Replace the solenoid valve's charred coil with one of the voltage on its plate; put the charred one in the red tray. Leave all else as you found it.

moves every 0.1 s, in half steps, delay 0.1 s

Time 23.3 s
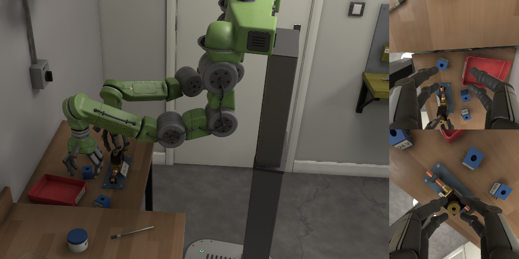C532 R436764629500600500448500585024t519480646i518520646m482520647r482480647e506706662 L418750574500600501401500513060t518538647i518462647m482462647r482538647e491710582

R503498503500610500500
R504498501500610500500
R503500500500610500500
R501500501500610500500
R501498501500612500500
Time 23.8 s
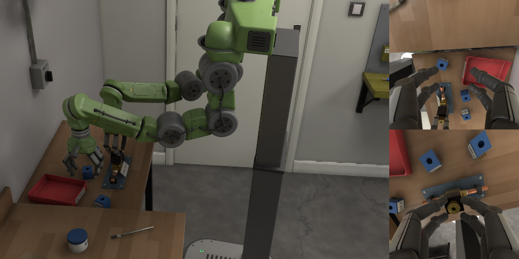C532 R436764629500600500547500588024t519480646i518520646m482520647r482480647e506710662 L418750574500600501401500513060t518538647i518462647m482462647r482538647e491710582

R501498501500610500500
R504500501500610500500
R504498501500610500500
R501498501500612500500
R501500501500610500500
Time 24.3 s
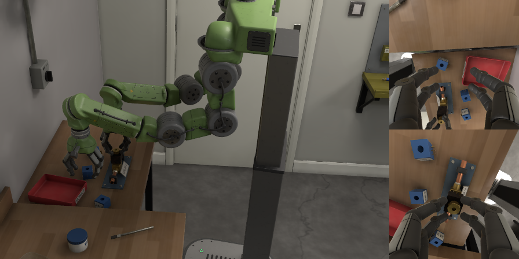C532 R436764629500600500600500504024t519480646i518520646m482520647r482480647e505714662 L418750574500600501401500513060t518538647i518462647m482462647r482538647e491710582

R503500503500610500500
R503498503500610500500
R503498500500612500500
R503500500501612499500
R501498501500610500500
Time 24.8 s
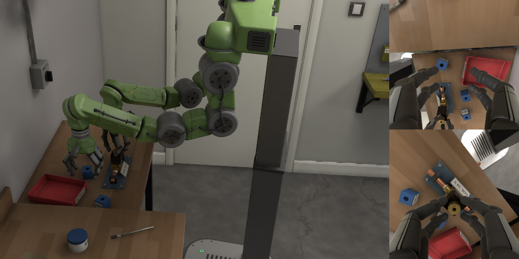C532 R436764629500600500554500416024t519480646i518520646m482520647r482480647e504718661 L418750574500600501401500513060t518538647i518462647m482462647r482538647e491710582

R503498503500610500500
R503498503500610500500
R503500503500610500500
R501498501500610500500
R503498500500610500500
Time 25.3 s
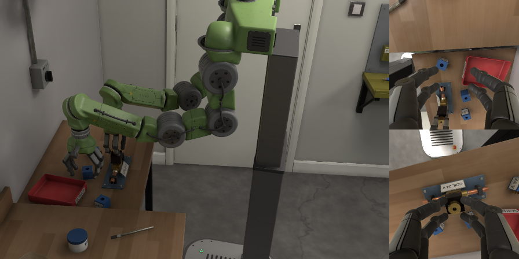C532 R436764629500600500456500410024t519480646i518520646m482520647r482480647e504721661 L418750574500600501401500513060t518538647i518462647m482462647r482538647e491710582

R503498500500612500500t500502500i500498500m500497500r500503500
R504500501500610500500t500504500i500495500m500495500r500505500
R503500503500610500500t500504500m500495500r500505500
R503500503501610501500t500504500i500495500m500495500r500505500
R501498501501608501500t500504500i500495500m500495500r500505500
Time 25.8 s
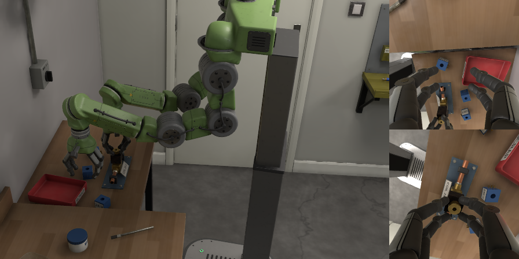C532 R436764629500600500400500492015t519484646i518516646m482515647r482485647e503723661 L418750574500600501401500513060t518538647i518462647m482462647r482538647e491710582

R501500501499592501500t500504500i500495500m500495500r500505500
R501500501499570501500t500504500i500495500m500494500r500506500
R503498503500538500500t500504500i500495500m500494500r500506500
R504498501500512500500t500504500i500495500m500494500r500506500
Rt500504500i500495500
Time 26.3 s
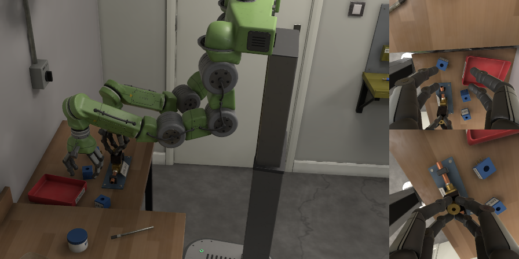C532 R436764629500600500410500544002t519490646i518509647m482507647r482493647e503724661 L418750574500600501401500513060t518538647i518462647m482462647r482538647e491710582

R504498501500500500500t500505500i500495500
Rt500501500i500497499m500495498r500505498
Rt500504497i500492495m500490495r500510495
R503500503500496500500t500505498i500492496m500489496r500510496
R503500503500474500500t500506498i500491497m500490496r500510496
R503498503500446500500t500506498i500490496m500489495r500511495
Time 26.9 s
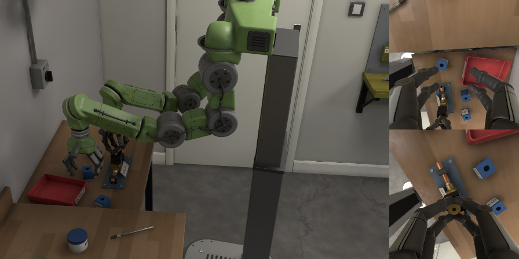C532 R436765629500600500409500541000t519493646i518506646m482506647r482494647e503724661 L417750574500600501401500513060t518538647i518462647m482462647r482538647e491710582

R503498503500418500500t500506497m500489494r500512494
R503498503500398500500i500489495m500487494r500513494
R503498503500390500500t499507497i500488495m500486494r500514494
R504498501500390500500t499508497i500486494m500485493r500515493
R504498501500390500500t500508496i500485493r500516492
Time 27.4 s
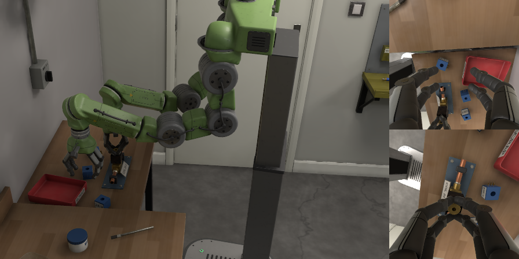C532 R436765629500600500409500458000t519494646i518506647m482505647r482494647e504723661 L418750574500600501401500513060t518538647i518462647m482462647r482538647e491710582

R503498503499390499500t500508496
R503498503499388499500
R501498501500388500500
R503498503499390501500
R503498503499390501500
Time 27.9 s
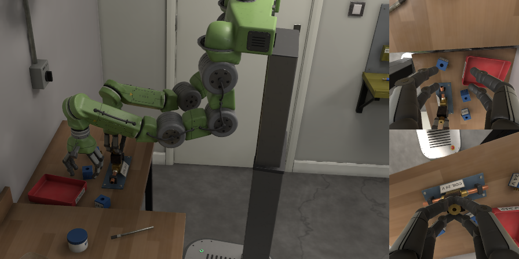C532 R436764629500600500490500401000t519495646i518506647m482505647r482494647e504721661 L418750574500600501401500513060t518538647i518462647m482462647r482538647e491710582

R503498503500388500500
R504498501500390500500
R504498501500390500500
R504498501500390500500
R504498501500388500500
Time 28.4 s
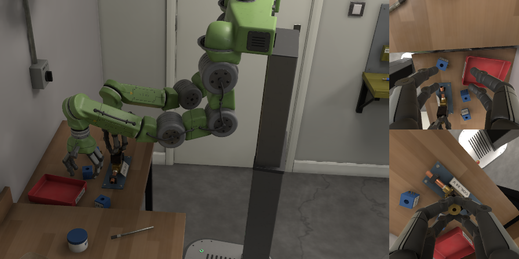C532 R436764629500600500580500440000t519495646i518506647m482505647r482494647e505718662 L417750574500600501401500513060t518538647i518462647m482462647r482538647e491710582

R504498501500388500500
R503498503500390500500
R503498503500390500500
R503498503499390501500
R503498503499388501500
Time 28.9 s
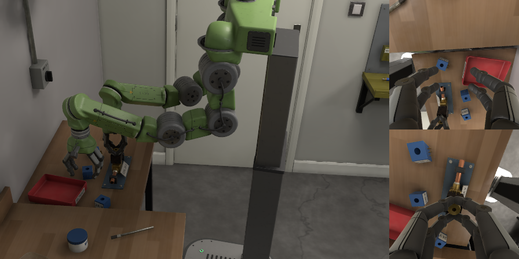C532 R436764629500600500592499538000t519495646i518506647m482505647r482494647e505714662 L418750574500600501401500513060t518538647i518462647m482462647r482538647e491710582

R503498503500388500500
R503498503500390500500
R503498503500390500500
R503498503500390500500
R503498503499388501500
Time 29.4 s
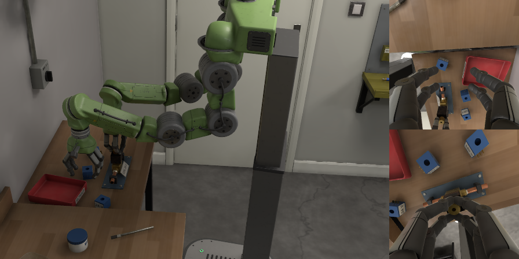C532 R436764629500600500514500599000t519495646i518506647m482505647r482494647e505710662 L418750574500600501401500513060t518538647i518462647m482462647r482538647e491710582

R503498503499388501500
R503498500500390500500
R503498500500394500500r500514493
R504496501500408500500
R504496501500430500500i500486493
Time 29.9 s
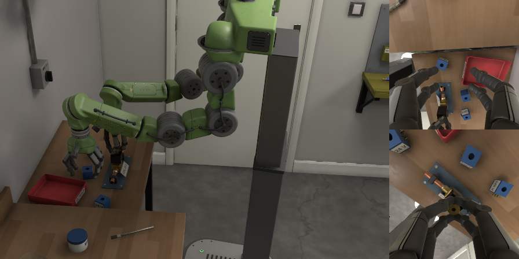C532 R436764629500600500424500564000t519495646i518506647m482503647r482496646e506707662 L418750574500600501401500513060t518538647i518462647m482462647r482538647e491710582

R504498501500460500500t500502498i500493496m500494496r500507496
Rt500493500i500505499m500507499r500493500
Rt499486501i500513500m500515500r500485501e494478500
Rt499487501i500514500m500517501r500482501e497482500
Ri500513501r500488501
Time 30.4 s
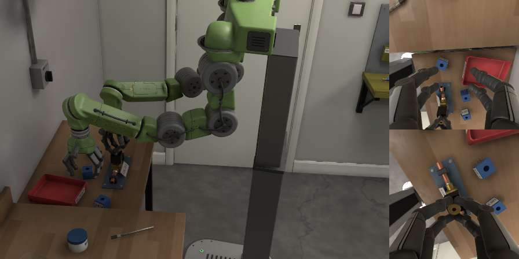C532 R436764629500600500410500543012t518485646i518513646m482512646r482488646e506704662 L418750574500600501401500513060t518538647i518462647m482462647r482538647e491710582

Ri500505500m500505500r500495500
hold
Ri500499500
R501498501500514500500
R501498501500540500500
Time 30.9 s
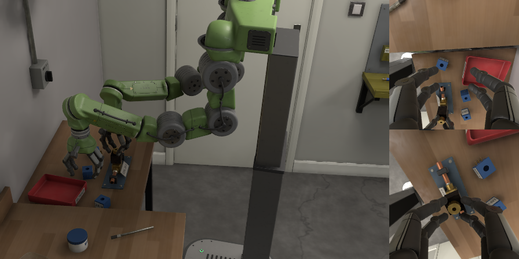C532 R436764629500600500411500545025t518480646i518521646m482520646r482480647e506704662 L417750574500600501401500513060t518538647i518462647m482462647r482538647e491710582

R503496503500568500500
R503496503500592500500
R503498500499606501500
R501500501499610501500
R504500501500610500500
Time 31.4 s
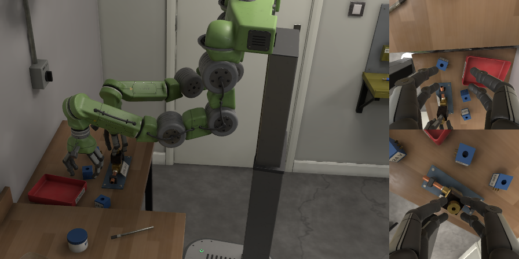C532 R436764629500600500466500594024t518480646i518520646m482520646r482480647e506708662 L418750574500600501401500513060t518538647i518462647m482462647r482538647e491710582

R503498503500612500500
R501498501500610500500
R501498501500610500500
R503498500500610500500
R504500501500612500500
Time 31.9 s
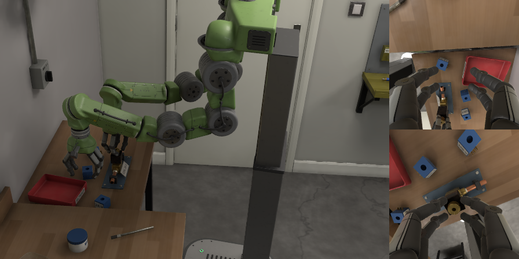C532 R436764629500600500564500577024t518480646i518520646m482520646r482480647e506712662 L418750574500600501401500513060t518538647i518462647m482462647r482538647e491710582

R503500503500610500500
R501498501500610500500
R501498501500610500500
R503500500500612500500
R504500501500612500500
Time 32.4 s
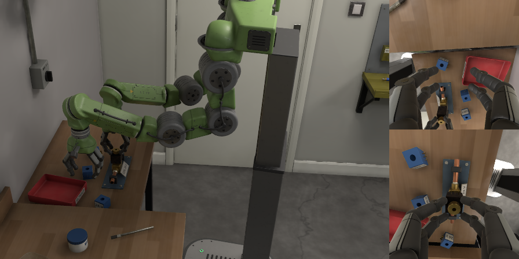C532 R436764629500600500599500484024t518480646i518520646m482520646r482480647e505716662 L418750574500600501401500513060t518538647i518462647m482462647r482538647e491710582

R503498503500610500500
R501498501500610500500
R501498501500610500500
R504500501500612500500
R503498503500612500500
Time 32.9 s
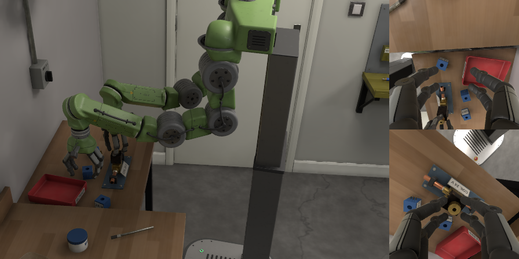C532 R436764629500600500537500407024t518480646i518520646m482520646r482480647e504719661 L418750574500600501401500513060t518538647i518462647m482462647r482538647e491710582

R504500501500610500500
R501498501500610500500
R501498501500610500500
R501498501500610500500
R504500501500610500500t500505500i500495500m500496500r500505500
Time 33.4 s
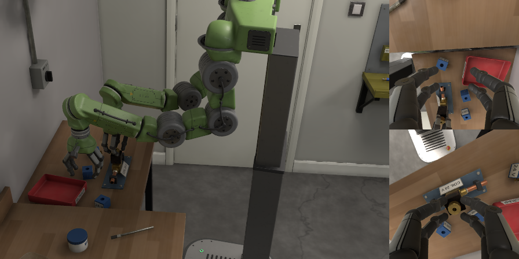C532 R436764629500600500439500421024t518480646i518520646m482520646r482480647e504721661 L418750574500600501401500513060t518538647i518462647m482462647r482538647e491710582

R503498503499612501500
R503500503499612501500t500505500i500495500m500496500r500505500
R501500501500610500500t500505500i500495500m500496500r500505500
R501500501500600500500t500505500i500495500m500496500r500505500
R503498500500582500500t500505500i500495500m500496500r500505500
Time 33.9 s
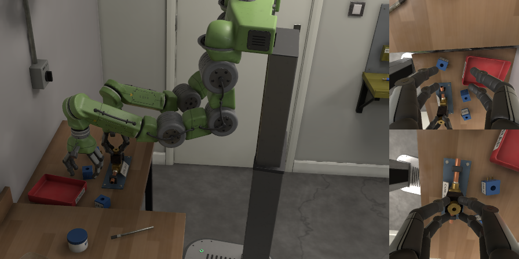C532 R436764629500600500401500512011t518487647i518514647m482515646r482486647e503723661 L418750574500600501401500513060t518538647i518462647m482462647r482538647e491710582

R504498501500554500500t500505500i500495500m500496500r500505500
R503498503500524500500t500505500i500495500m500496500r500505500
Rt500505500i500495500m500496500r500505500
R503500503i500495500m500496501r500505500
Rm500496500
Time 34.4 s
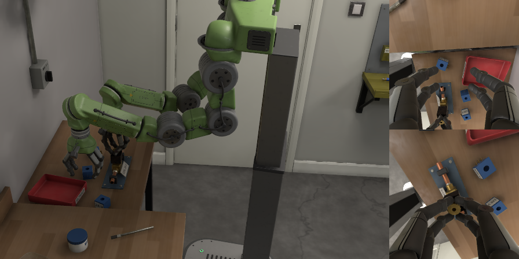C532 R436764629500600500410500544000t518493647i518508647m482509646r482493647e503724661 L418750574500600501401500513060t518538647i518462647m482462647r482538647e491710582

R503500503500486500500i500497499r500502499
R503500503500460500500t500506497i500492496m500494497r500507496
R503498503500432500500t500510496i500487494m500490495r500512494
R503498503500408500500t500511495i500484492m500487493r500515493
R503498503499394501500
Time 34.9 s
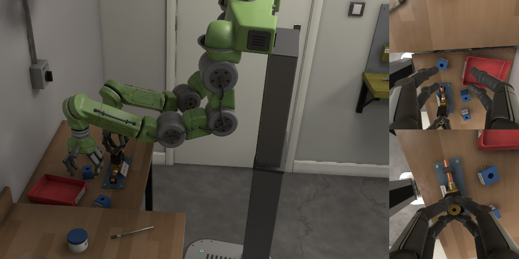C532 R436765629501600500400501508000t519495647i518507647m482507646r482495646e503723661 L417750574500600501401500513060t518538647i518462647m482462647r482538647e491710582

R503498503499388501500m500488494
R501498501500388500500
R501498501500390500500
R501498501500390500500
R501498501500388500500
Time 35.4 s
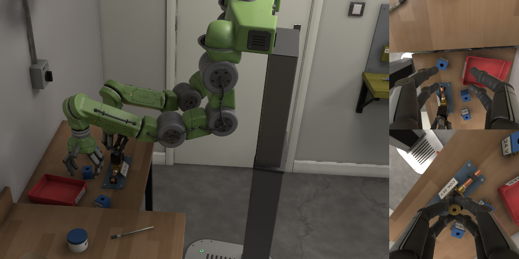C532 R436765629500600500442500419000t519496647i518507647m482507646r482495646e504721661 L418750574500600501401500513060t518538647i518462647m482462647r482538647e491710582

R503498503500388500500
R503498503500390500500
R503498500500390500500
R504498501499388501500
R503498503499388501500
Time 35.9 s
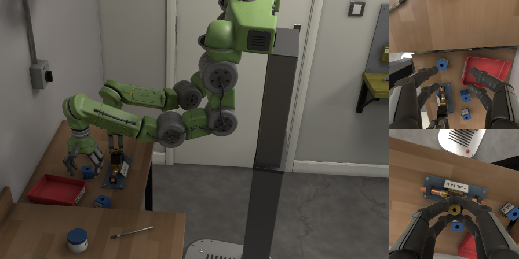C532 R436764629500600500540500408000t519496647i518507647m482507646r482495646e504719661 L418750574500600501401500513060t518538647i518462647m482462647r482538647e491710582

R504498501500390500500
R504498501500390500500
R504498501500390500500
R503498503500390500500
R503498503500388500500
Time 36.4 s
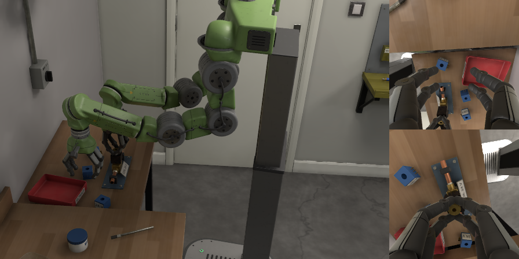C532 R436764629500600500599500488000t519496647i518507647m482507646r482495646e505716662 L417750574500600501401500513060t518538647i518462647m482462647r482538647e491710582

R503498503500388500500
R503498503499390501500
R503498503499390501500
R503498503500388500500
R503498503500388500500
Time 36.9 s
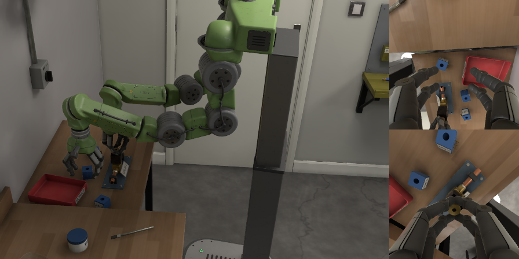C532 R436764629500600500561500579000t519496647i518507647m482506646r482495646e505713662 L418750574500600501401500513060t518538647i518462647m482462647r482538647e491710582

R503498503500390500500
R503496503499390501500
R503496503499390501500
R503498503500390500500
R503498503500390500500
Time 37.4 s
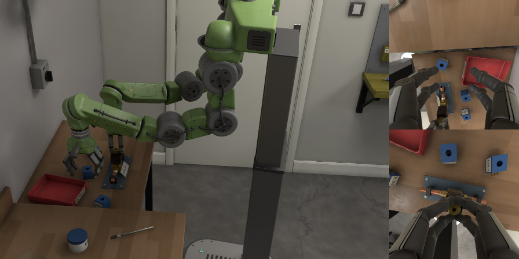C532 R436764629500600500463500593000t519495647i518507647m482506646r482495646e506709662 L418750574500600501401500513060t518538647i518462647m482462647r482538647e491710582

R503498503500400500500
R503498503500418500500
R503494503500444500500
R503490503
R503490503500494500500t500509496i500486494m500489495r500513494
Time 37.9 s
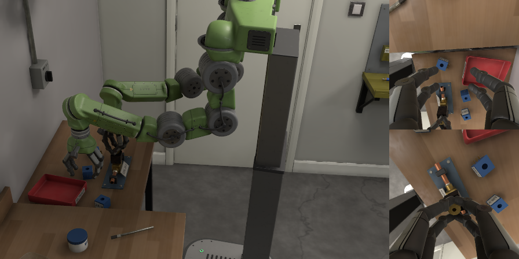C532 R436764629500600500410500544000t519496647i518507647m482506646r482495646e506706662 L418750574500600501401500513060t518538647i518462647m482462647r482538647e491710582

R503490503t500510495i500484492m500488494r500514493
hold
R503492503499502501500
hold
hold
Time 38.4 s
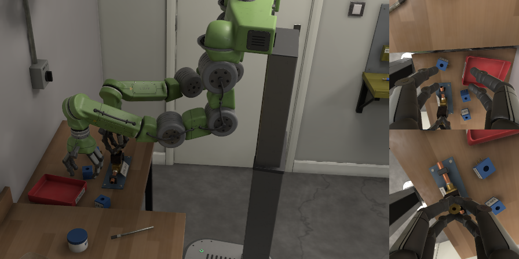C532 R436764629500600500410500543000t519496647i518507647m482507646r482495646e506706662 L417750574500600501401500513060t518538647i518462647m482462647r482538647e491710582

R501496501t499507496i500487493m500490495r500511494
Rt499498498i500497497m500499498r500501498
R503498503t499488500i500509499m500510500r500489500
R503500503500506500500t500486500i500513500m500513501r500485500
R504500501500528500500t500487501i500514501r500486501
R503498500500554500500t500494501i500508501r500492501
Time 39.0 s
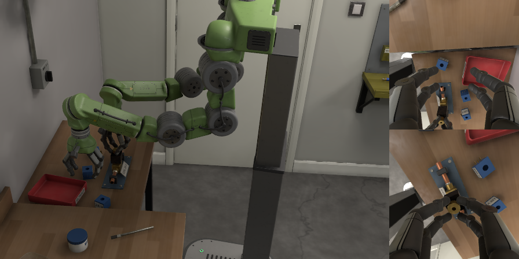C532 R436764629500600500414500551020t519481646i518517646m482517646r482483646e506706662 L418750574500600501401500513060t518538647i518462647m482462647r482538647e491710582

R501498501500580500500t500499500i500503500
R501498501500600500500
R503500503500608500500
R501498501500610500500
R503498500500610500500
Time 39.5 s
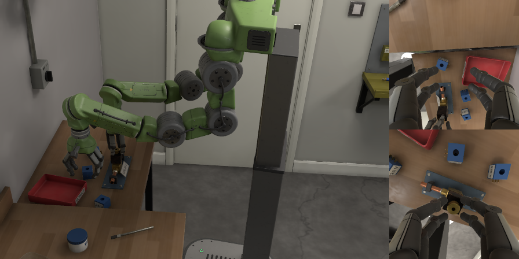C532 R436764629501600500486500599024t519480647i518520646m482520647r482480647e505710662 L418750574500600501401500513060t518538647i518462647m482462647r482538647e491710582

R504500501501610501500
R503500503501610501500
R501498501500610500500
R501498501500610500500
R504500501500610500500
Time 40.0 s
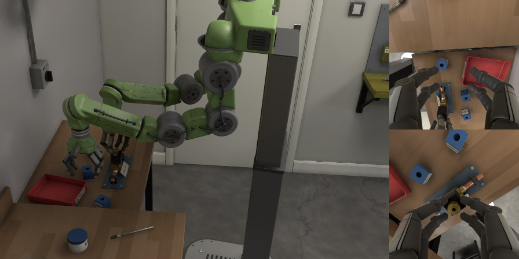C532 R436764629500600500578500562024t519480646i518520646m482520647r482480647e505714662 L418750574500600501401500513060t518538647i518462647m482462647r482538647e491710582

R503498500500608500500
R501498501500608500500
R501500501500610500500
R503500503500610500500
R503498503500610500500
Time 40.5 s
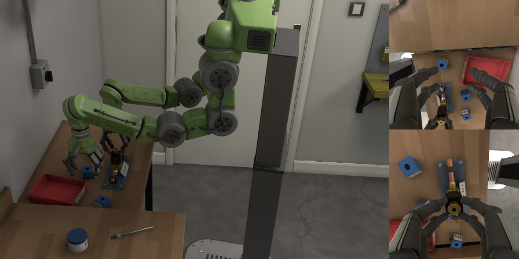C532 R436764629500600500594500466024t519480646i518520646m482520647r482480647e505718662 L418750574500600501401500513060t518538647i518462647m482462647r482538647e491710582

R503498500500610500500
R501498501500610500500
R503500503500610500500
R501498501500610500500
R503498500500610500500t500503500i500498500m500497500r500503500
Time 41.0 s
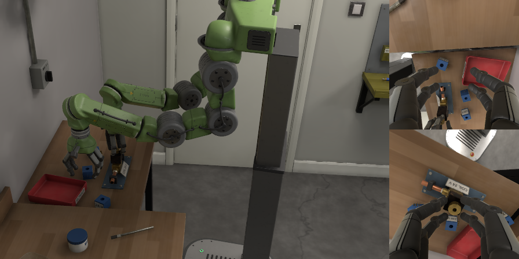C532 R436764629500600500519500402024t519480646i518520646m482520647r482480647e504720661 L418750574500600501401500513060t518538647i518462647m482462647r482538647e491710582

R504500501500610500500t500505500i500495500m500495500r500506500
R503500503500610500500m500495500
R503500503500610500500t500505500i500495500m500495500r500506500
R501500501500606500500t500505500i500495500m500495500r500506500
R503500500500590500500t500505500i500495500m500495500r500506500
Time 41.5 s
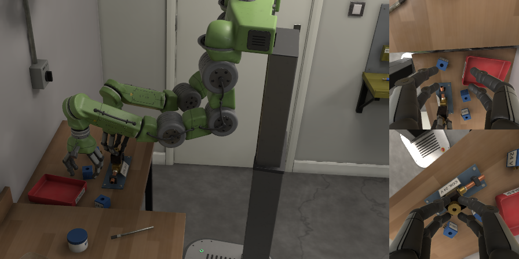C532 R436764629500600500426500433010t519488647i518514647m482513647r482487647e504723661 L418750574500600501401500513060t518538647i518462647m482462647r482538647e491710582

R501498501500568500500t500505500i500495500m500495500r500506500
R503500503500538500500t500505500i500495500m500495500r500506500
Rt500505500i500495500m500495500r500505500
R504498501500502500500t500501499i500499499m500499499r500502499
Rt500505498i500493497m500493497r500508496
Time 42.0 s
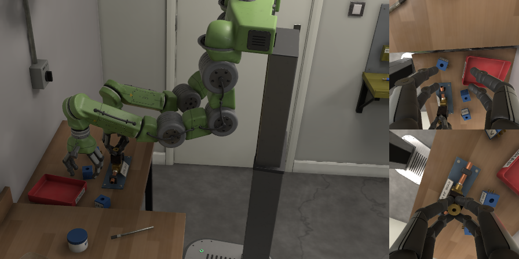C532 R436764629500600500408500460000t519493646i518509647m482508647r482494647e503723661 L418750574500600501401500513060t518538647i518462647m482462647r482538647e491710582

Rt500508496i500489495m500489495r500512494
R501498501500494500500t500507497
R501498501499474501500
R503498503499448501500
R503498503500420500500
R501498501500400500500
